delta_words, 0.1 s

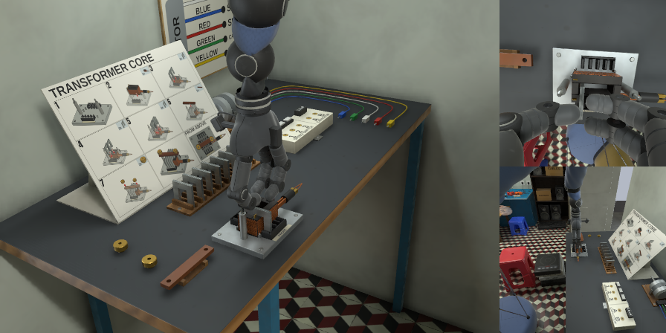R -5 486 807, 2 100 1, 55 -2 83, 5, tips 0 -15 159, 15 13 160, -15 13 160. Camera 1390, -2 46 89, 100 5 0

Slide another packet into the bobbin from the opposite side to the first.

R left 6 up 14 away 34 tipaway 0 open 1t500500500i500500500m500500500
